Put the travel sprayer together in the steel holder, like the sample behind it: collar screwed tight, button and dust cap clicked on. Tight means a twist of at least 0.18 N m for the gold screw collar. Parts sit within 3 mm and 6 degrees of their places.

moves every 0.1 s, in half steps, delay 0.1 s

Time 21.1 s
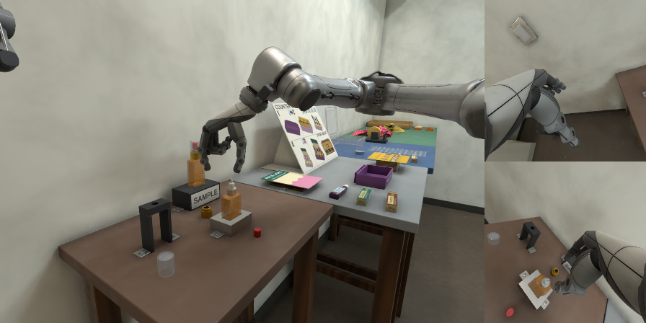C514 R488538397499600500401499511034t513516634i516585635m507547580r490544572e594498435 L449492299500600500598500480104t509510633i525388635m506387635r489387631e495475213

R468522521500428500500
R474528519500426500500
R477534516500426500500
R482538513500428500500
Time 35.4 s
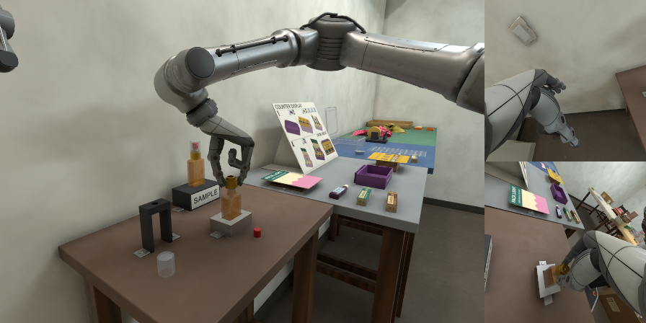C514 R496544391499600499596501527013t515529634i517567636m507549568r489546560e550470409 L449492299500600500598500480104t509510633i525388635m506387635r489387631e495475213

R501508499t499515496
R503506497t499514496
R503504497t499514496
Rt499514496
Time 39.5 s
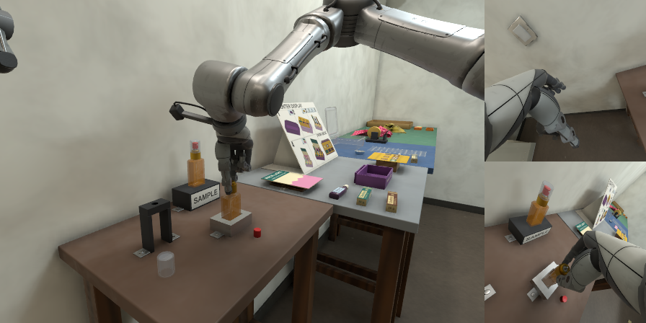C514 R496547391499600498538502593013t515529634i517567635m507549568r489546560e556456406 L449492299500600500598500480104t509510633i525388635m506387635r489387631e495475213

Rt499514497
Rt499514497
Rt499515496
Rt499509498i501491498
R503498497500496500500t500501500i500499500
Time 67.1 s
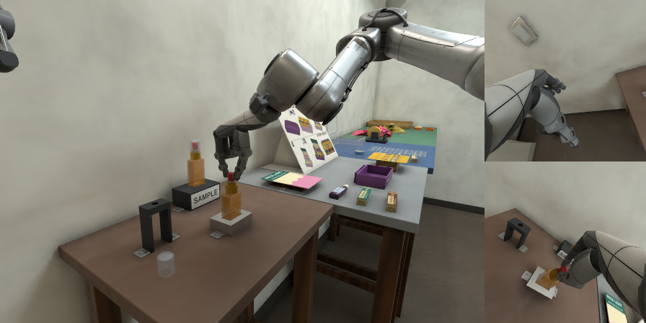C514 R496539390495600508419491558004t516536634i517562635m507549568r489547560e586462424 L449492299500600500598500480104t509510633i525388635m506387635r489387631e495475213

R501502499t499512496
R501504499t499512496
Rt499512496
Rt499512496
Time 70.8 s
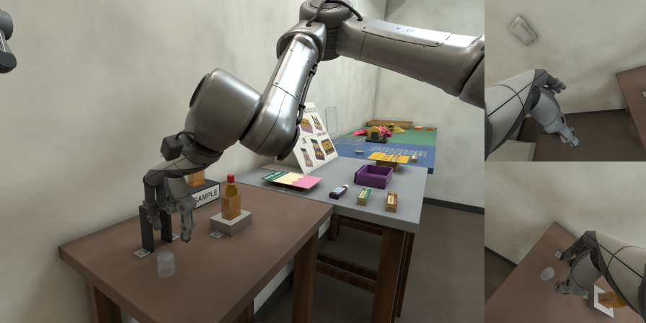C514 R470555351500600501419500559034t513517634i516585636m507547580r489544571e543465398 L449492299500600500598500480104t509510633i525388635m506387635r489387631e495475213

hold
hold
hold
R501508499t500501500i500499500
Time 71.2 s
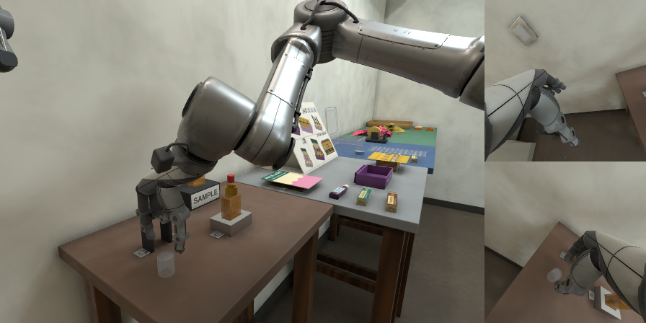C514 R469556349500600500419500559034t513517634i516585636m507547580r489544571e541466398 L449492299500600500598500480104t509510633i525388635m506387635r489387631e495475213

R501520499t501505500i500496500
R500528500i500495500
R501530501i500495500
R503526500t501503500i500495500
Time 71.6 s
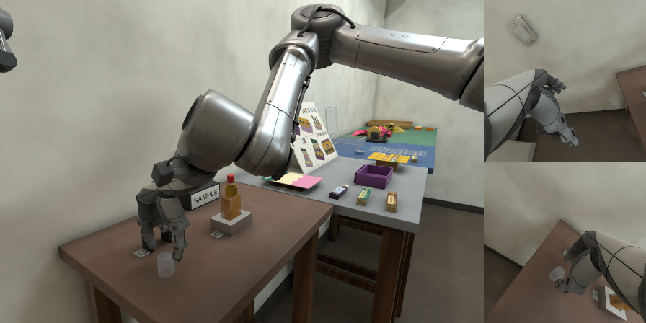C514 R469561349500600500419500559027t514521634i516580636m507547580r489544571e540470398 L449492299500600500598500480104t509510633i525388635m506387635r489387631e495475213

R504522499i500494500
R501514499t501503500i500494500
R501508499t501503501i500494500
Rt501503501i500494500
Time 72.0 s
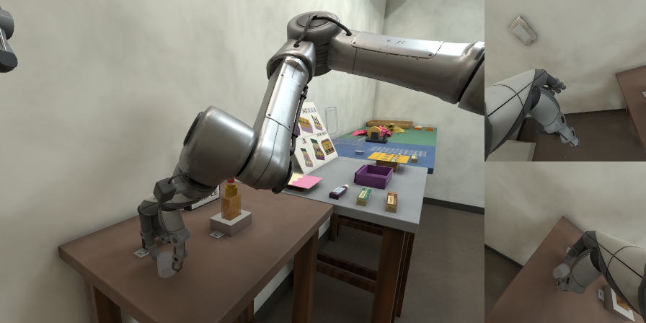C514 R469565349500600500419500559020t514524634i517574636m507547580r489544571e539473398 L449492299500600500598500480104t509510633i525388635m506387635r489387631e495475213

R503500500t501504500i500494500
Rt501506500i500494500
Rt501506500i500494500
Rt500503499i500496499
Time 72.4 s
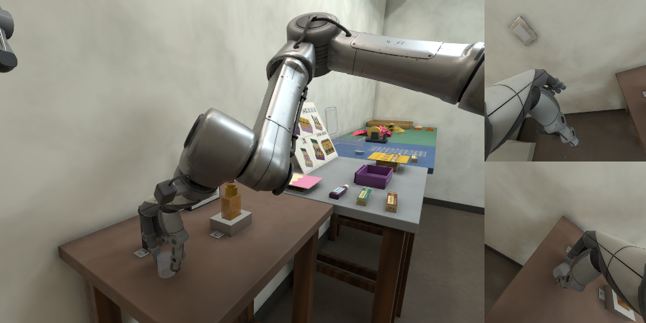C514 R469565350500600500419500559014t515528635i516568636m507547580r489544571e539473398 L449492299500600500598500480104t509510633i525388635m506387635r489387631e495475213

Rt501509497i502490496m500500498r500500498
Rt501516495i503484494m500500496r500500497
Rt502518495i503483494r500500497
R501496499t501518496m500500497r500500497
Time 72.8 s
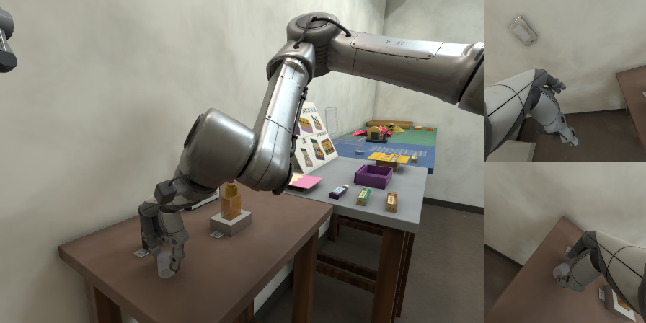C514 R469565350500600500419500559012t515529634i517567635m507547577r489544569e539473398 L449492299500600500598500480104t509510633i525388635m506387635r489387631e495475213

R504480502t501517496m500500497r500500497e504486499
R508462509t501517496m500500497r500500497e514476506
R520450531t501517495m500500497r500501497e534468525
R535446552t501517495m500500497r500501497e554466540
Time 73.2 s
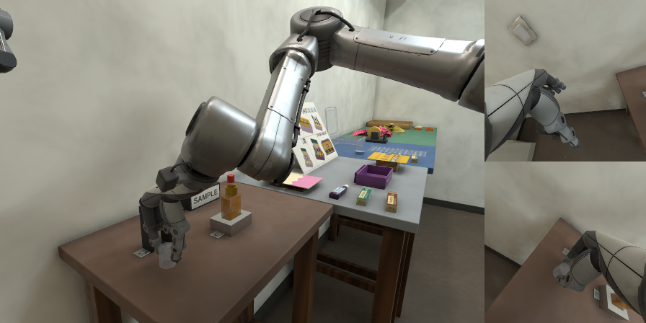C514 R472558354500600500419500559012t515529634i517567635m507548573r489544564e543468400 L449492299500600500598500480104t509510633i525388635m506387635r489387631e495475213

R543444567t501517495m500500497r500501497
R547444571t501517496m500500497r500501497
R547444571t501517496m500500497
R547444571t501517496m500501497r500501498
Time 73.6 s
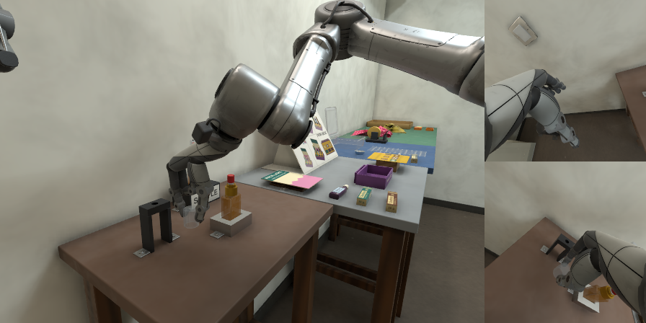C514 R480548367499600500419500559012t515529634i517567635m507548570r489545561e560462412 L449492299500600500598500480104t509510633i525388635m506387635r489387631e495475213

R545442570t501517495r500501499e586478540
R545444570t501517495e585484536
R544444568t501517495e585488533
R544450566t501517495e580494527
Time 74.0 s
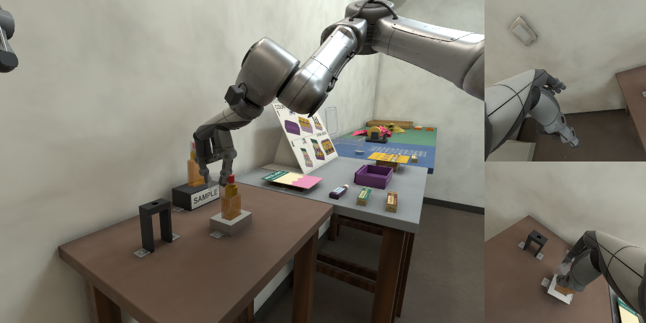C514 R490536383499600500419500559013t515529634i517567635m507549568r489546560e580459421 L449492299500600500598500480104t509510633i525388635m506387635r489387631e495475213

R533468551t501517496
R523488533t501517496
R511498515t501517496
Rt501517495
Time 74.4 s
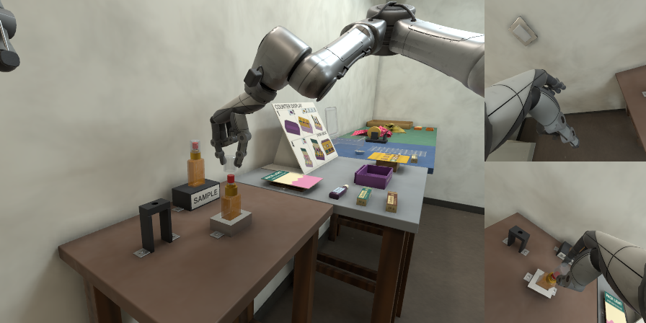C514 R495532391500600500419500559013t515529634i517567635m507549568r489546560e590460424 L449492299500600500598500480104t509510633i525388635m506387635r489387631e495475213

R501498499t501517495
Rt501517495
Rt501517495
Rt501517496
Rt501517496
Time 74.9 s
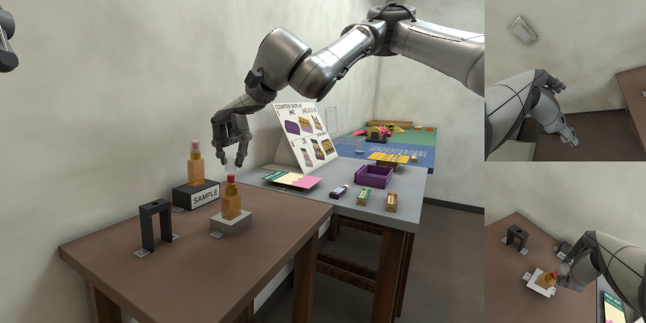C514 R495532391500600500419500559013t515529634i517567635m507549568r489546560e590460424 L449492299500600500598500480104t509510633i525388635m506387635r489387631e495475213

R500502497499500496500t501517496
R499508499495500491500t501517495
R496514501492500488500t501517495
R494518503492500488500t501517495
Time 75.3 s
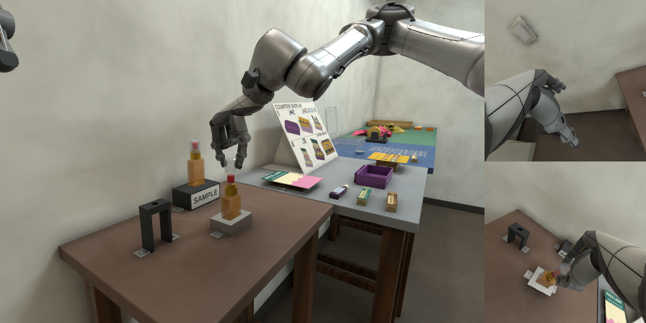C514 R495534391505600497419506559013t515529634i517567635m507549568r489546560e588459424 L449492299500600500598500480104t509510633i525388635m506387635r489387631e495475213

R496520501493500490500t501517495
R499518501495500491500t501517496
R501514499t501517496
R503508497t501517496
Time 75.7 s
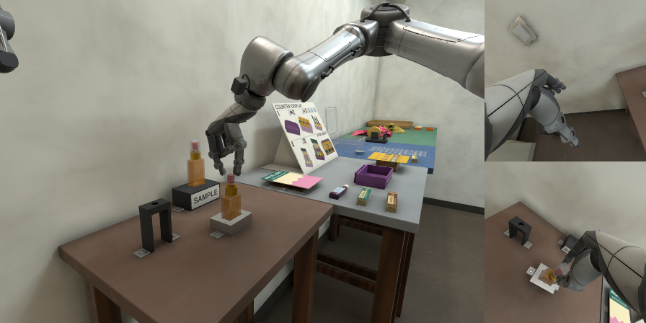C514 R494539392512599493420514558013t515529634i517567635m507549568r489546560e585460423 L449492299500600500598500480104t509510633i525388635m506387635r489387631e495475213

R504504496t501517495
R506500495t501517495
R506500495503500506500t501517495i502484495
R506500495507500510500t501517495
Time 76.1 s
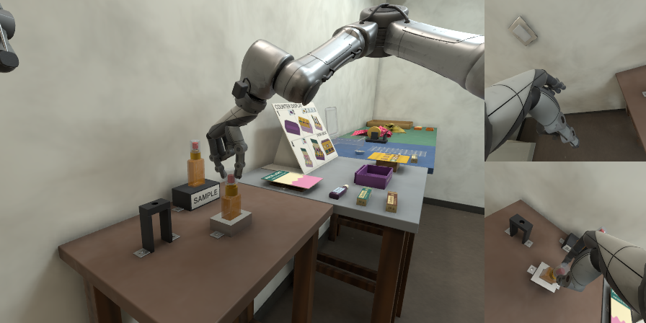C514 R495539391510599493420512558013t515529634i517567635m507549568r489546560e586461424 L449492299500600500598500480104t509510633i525388635m506387635r489387631e495475213

R507502496511500515500t501517495
R507504496512500516500t501516495
R506502495508500512500t501516495i503483494
Rt501516496
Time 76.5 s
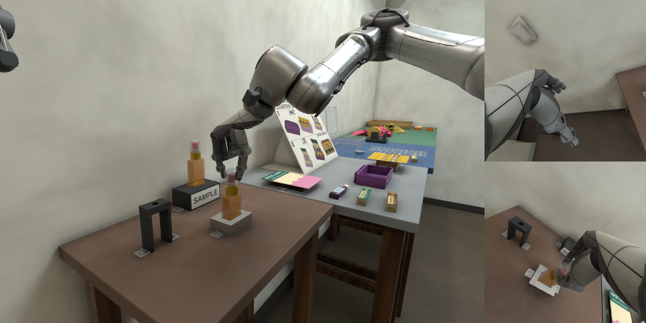C514 R495540391500600501419500559012t515530634i516567635m507549568r489546560e587463425 L449492299500600500598500480104t509510633i525388635m506387635r489387631e495475213

R501500499t501516496
Rt501516496
Rt501517496
Rt501517496
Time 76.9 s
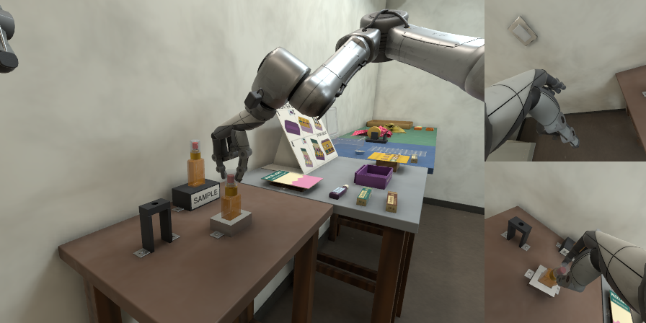C514 R495540391500600501419500559013t515529634i517567635m507549568r489546560e587463425 L449492299500600500598500480104t509510633i525388635m506387635r489387631e495475213

R503492497t501517496
R503486497t501517496
R500482497t501517495e497488494
R500482497t501517495
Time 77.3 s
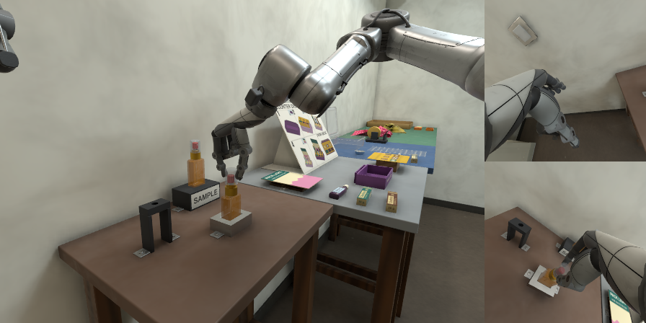C514 R495538391500600501419500559013t515529634i517567635m507549568r489546560e588462425 L449492299500600500598500480104t509510633i525388635m506387635r489387631e495475213

R501486499t501517495
R501492499t501517495
Rt501517496
Rt501517496
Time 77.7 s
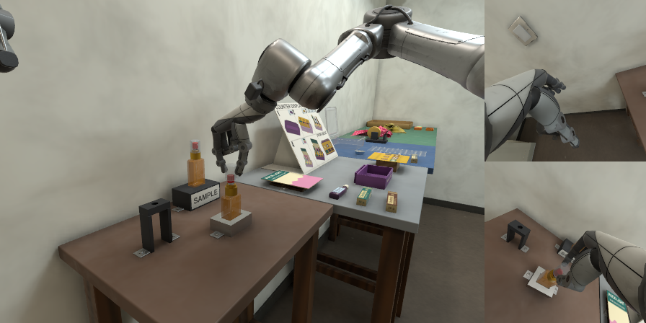C514 R495537391500600501419500559013t515529634i517567635m507549568r489546560e588461425 L449492299500600500598500480104t509510633i525388635m506387635r489387631e495475213

Rt501517496
Rt501517495
R501498499499500499500t501517495
R499502501493500490500t501517495
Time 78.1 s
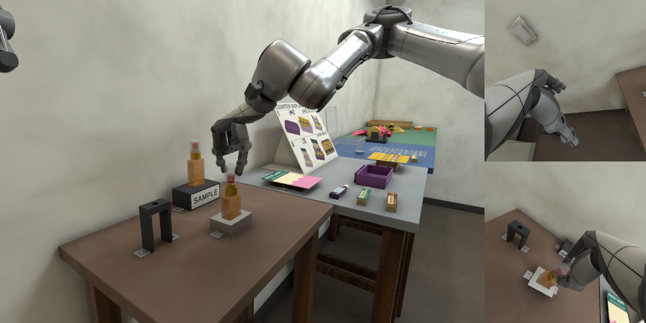C514 R495537391500600500419500559013t515529634i517567635m507549568r489546560e588461424 L449492299500600500598500480104t509510633i525388635m506387635r489387631e495475213

R493506504488500481500t501517495
R493508501488500484500t501517495
R497508500493500493500t501517495
R504506496t501517496
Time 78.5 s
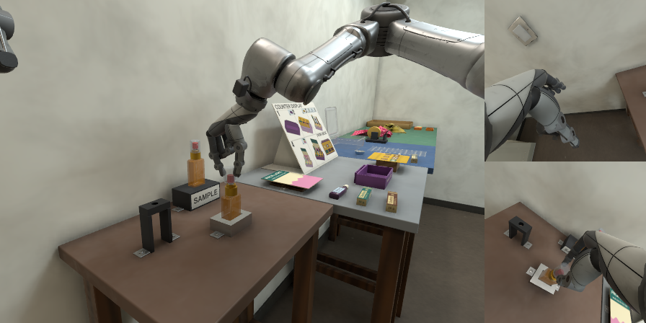C514 R494539392510599493420513558013t515529634i517567635m507549568r489546560e586460423 L449492299500600500598500480104t509510633i525388635m506387635r489387631e495475213

R509500495t501517496
R509500495504500504500t501517496
R504500496508500509500t501517495
R506502495511500515500t501517495
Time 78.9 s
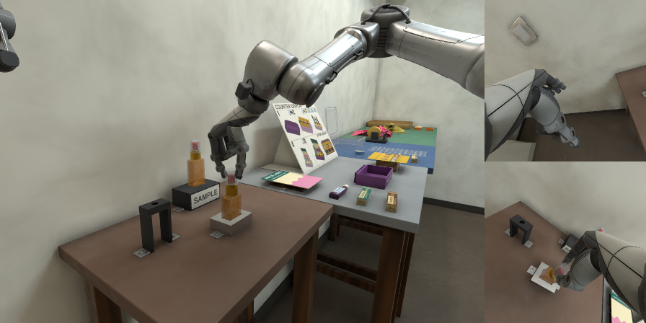C514 R495540391507600495419509558013t515529634i517567635m507549568r489546560e586461424 L449492299500600500598500480104t509510633i525388635m506387635r489387631e495475213

R506502495512500516500t501517495
R504502496508500512500t501517495
R503500497t501517495
Rt501517495
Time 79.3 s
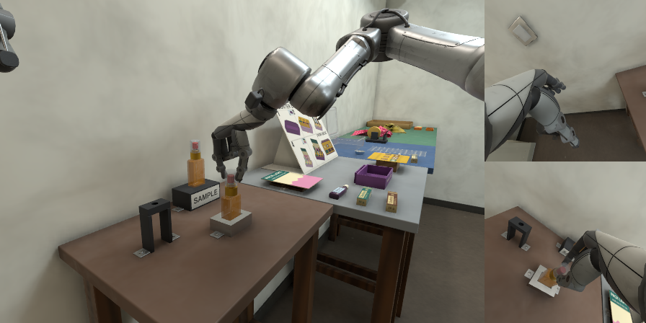C514 R495540391499600501419499559013t515529634i517567635m507549568r489546560e587463425 L449492299500600500598500480104t509510633i525388635m506387635r489387631e495475213

Rt501517496
Rt501517496
R502500496t501517496
R502504496t501517495
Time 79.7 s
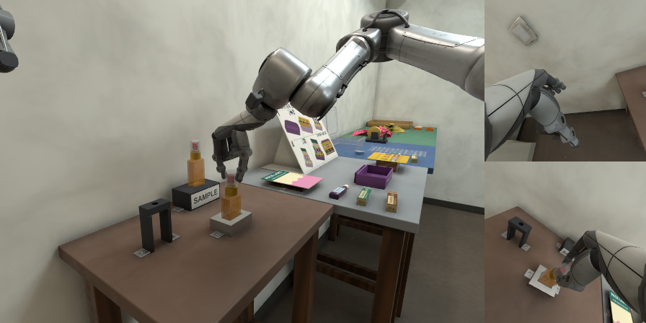C514 R495541391499600501419499559013t515529634i517567635m507549568r489546560e587463425 L449492299500600500598500480104t509510633i525388635m506387635r489387631e495475213

R501508499t501517495
R501508499t501517495
R501508499t501517496
R501510499t501517496
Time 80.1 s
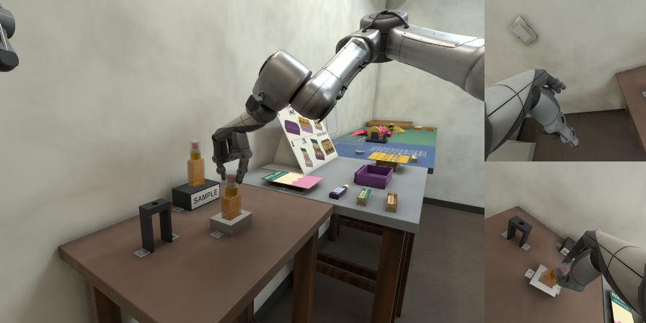C514 R495541391499600501419499559012t515529634i517567635m507549568r489546560e587463425 L450492299500600500598500480104t509510633i525388635m506387635r489387631e495475213

Rt501517496
Rt501517495
R503500497t501517495
R503494497t501517495
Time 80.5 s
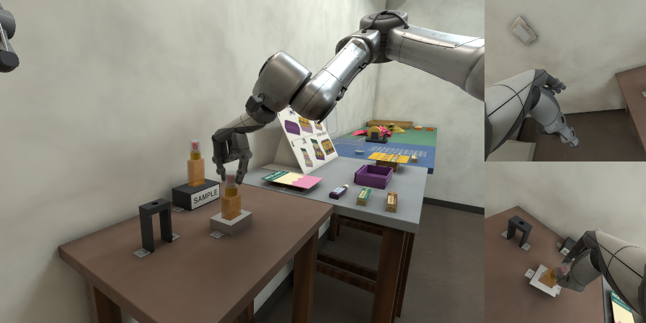C514 R495541391499600501419499559012t515529634i517567635m507549568r489546560e587463425 L449492299500600500598500480104t509510633i525388635m506387635r489387631e495475213

R501490499t501517496
R501486499t501517496
Rt501517495
R502492496t501517495i502484495
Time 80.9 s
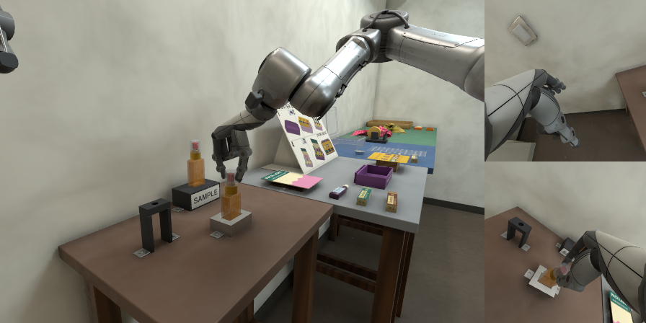C514 R495540391499600501419499559013t515529634i517567635m507549568r489546560e587463425 L449492299500600500598500480104t509510633i525388635m506387635r489387631e495475213

Rt501517495
Rt501517495
Rt501517495
Rt501516495
R503498497t501516495
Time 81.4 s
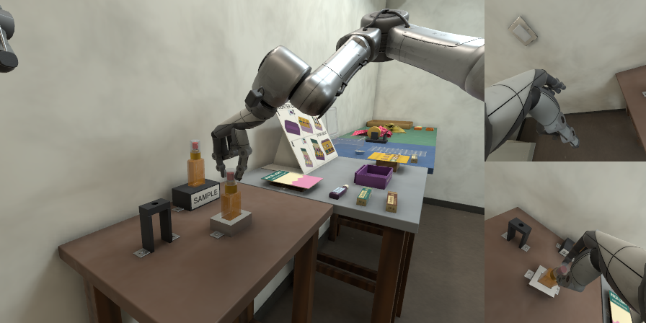C514 R495540391499600501419499559012t515530634i516567635m507549568r489546560e587463425 L449492299500600500598500480104t509510633i525388635m506387635r489387631e495475213

R503500497t501516495i503483494
R503504497t501516496e492498497
R501504499t501516496e492496497
R501502499t501517496
Rt501517496
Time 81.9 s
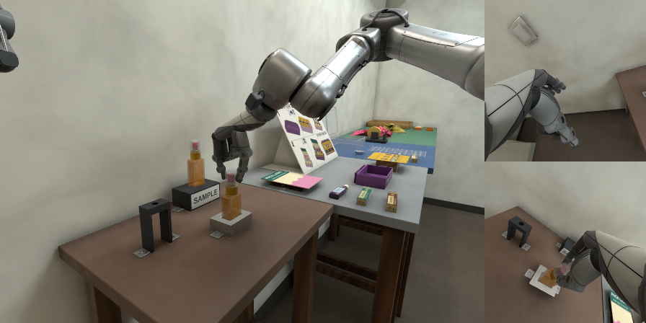C514 R495541391499600501419499559013t515529634i517567635m507549568r489546560e587462425 L449492299500600500598500480104t509510633i525388635m506387635r489387631e495475213

Rt501517496
Rt501517495
Rt501517495
Rt500513497i502488497
Rt500504499i501496499
Rt500499500i500500499
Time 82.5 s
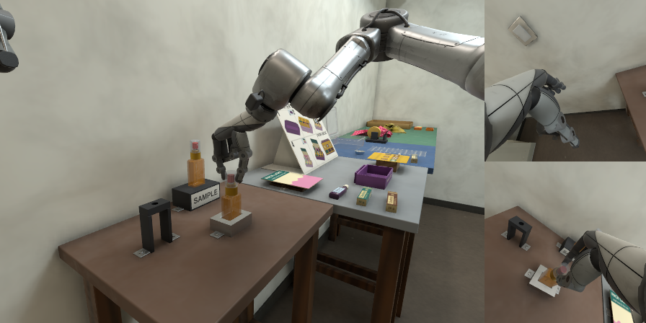C514 R495541391499600501419499559013t515529634i517567636m507549568r489546560e587462425 L449492299500600500598500480104t509510633i525388635m506387635r489387631e495475213

Ri500500499
Rt500499500i500501500
hold
Rt500497500i500502500
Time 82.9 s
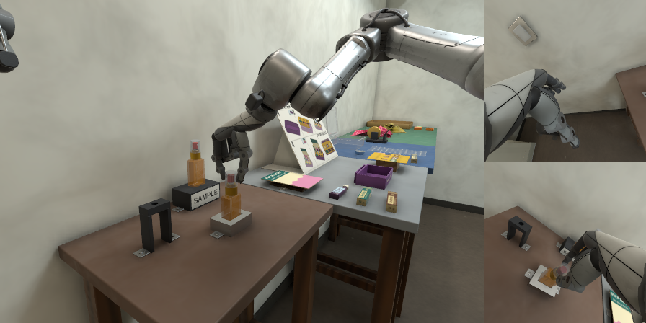C514 R495541391499600501419499559016t515527634i517569635m507549568r489546560e587462425 L449492299500600500598500480104t509510633i525388635m506387635r489387631e495475213

Rt499494500i499507500m500499504r500499503
Rt499492500i500511500m500498507r500498506
Rt498490500i499513500m500498508r500497507
Rt499490500i500512500m499500507r500498507
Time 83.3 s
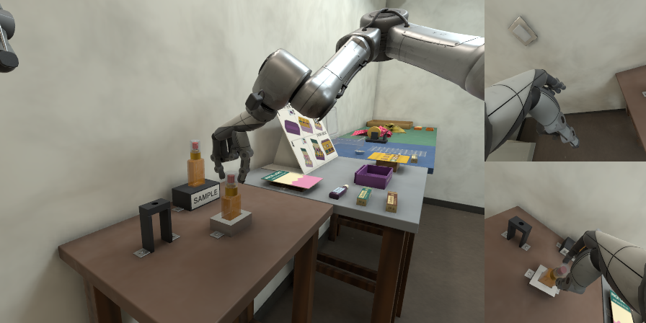C514 R495541391499600501419499559026t514521634i517578635m507547573r489545564e587462425 L449492299500600500598500480104t509510633i525388635m506387635r489387631e495475213

Rt499492500i500509500m499500505
Rt499496500m500500504r500500503
Rt500499500m500500502
Rr500500501
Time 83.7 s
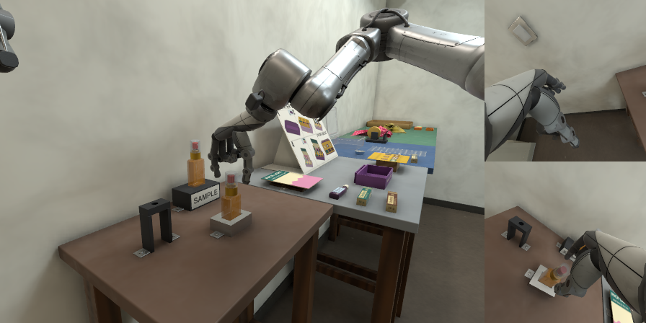C514 R495541391499600501419499559040t512512634i517589635m507547580r489543571e587462425 L449492299500600500598500480104t509510633i525388635m506387635r489387631e495475213

hold
R502494496
R502476496
R503454497
R509436492
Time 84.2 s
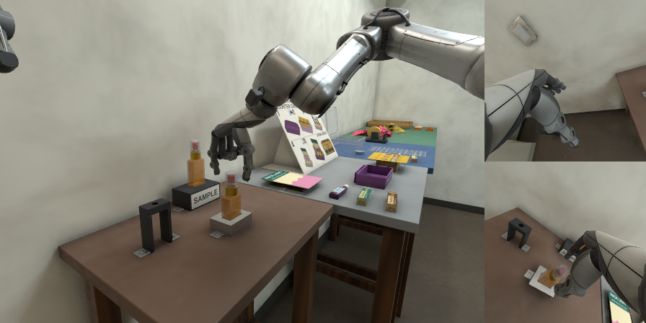C514 R495536391499600501419499559040t512512634i517589635m507547580r489543571e589461425 L449492299500600500598500480104t509510633i525388635m506387635r489387631e495475213

R518430487
R526434478
R535442473499500499500e523476492
R535452473
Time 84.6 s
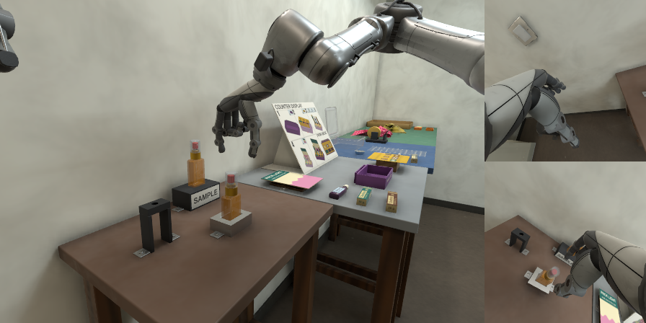C514 R500523387499600500419499559040t512512634i517589635m507547580r489543571e594457424 L449492299500600500598500480104t509510633i525388635m506387635r489387631e495475213

R531464477
R519480485500500497500
hold
hold
